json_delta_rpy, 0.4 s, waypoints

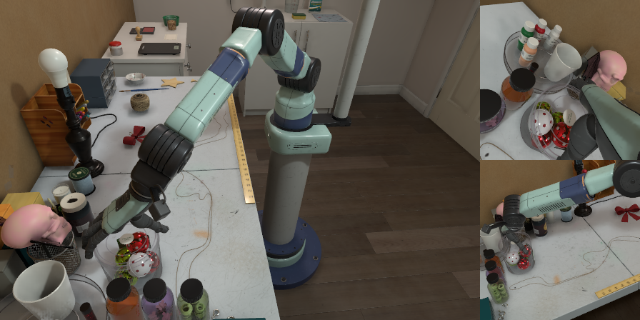R 506 580 847, -12 -1 -99, 98 15 -12, 96, tips -6 -17 117, 21 132 105, 4 131 107, -12 131 105, -31 125 83. Camera 355 1004 1394, -11 -78 -61, -99 11 4

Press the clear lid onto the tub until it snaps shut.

{"arm": {"position": {"x": -0.8, "y": -0.3, "z": -4.5}, "rotation": {"roll": 0.0, "pitch": -0.1, "yaw": 0.0}, "thumb": {"thumb_x": 2.7, "thumb_y": 7.2, "thumb_z": 3.7}, "index": {"index_x": -0.1, "index_y": -1.6, "index_z": 1.5}, "middle": {"middle_x": 0.0, "middle_y": -1.3, "middle_z": 1.0}, "ring": {"ring_x": 0.1, "ring_y": 0.1, "ring_z": -0.1}, "little": {"little_x": 0.1, "little_y": 0.0, "little_z": -0.1}}}
